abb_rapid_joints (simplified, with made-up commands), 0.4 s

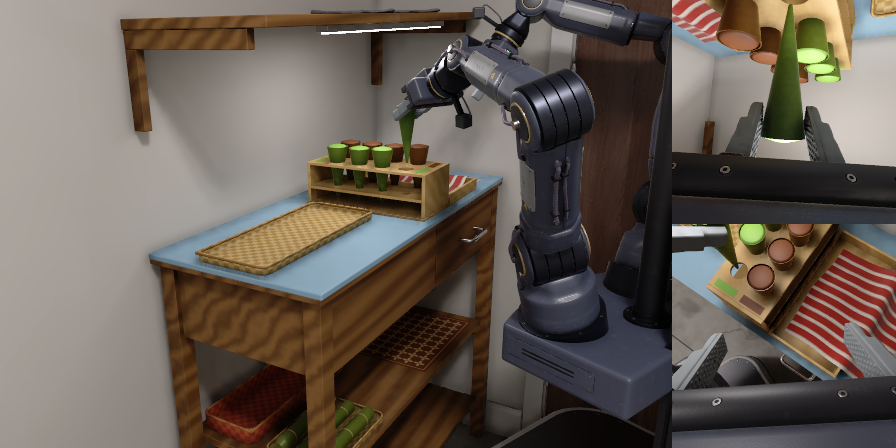R joints -62 15 -26 73 6 73 -26, 413 42 251, 29 51 -81, 87 -49 0, 110. L joints -33 -22 -6 112 -46 46 -150, 418 221 219, 85 -7 -53, 9 100 0, 38. Torso joints 264. Base. Camera -595 1133 412, 78 -55 -30, -59 -81 -2
T_ROB_R: MoveAbsJ [-61.9,14.5,-25.9,73.2,5.8,73.0,-26.5], v10, fine, tool0;
T_ROB_R: g_MoveTo 110.0;
T_ROB_L: MoveAbsJ [-33.3,-22.2,-5.7,111.8,-45.6,46.1,-150.2], v10, fine, tool0;
T_ROB_L: g_MoveTo 37.9;
Set_torso [264.5];
Set_base [0.0,0.0,0.0];

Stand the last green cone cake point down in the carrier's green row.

T_ROB_L: MoveAbsJ [-32.5,-23.7,-8.0,117.9,-46.9,40.0,-149.5], v80, fine, tool0;
T_ROB_L: g_MoveTo 36.5;
Set_base [0.0,-0.1,0.0];
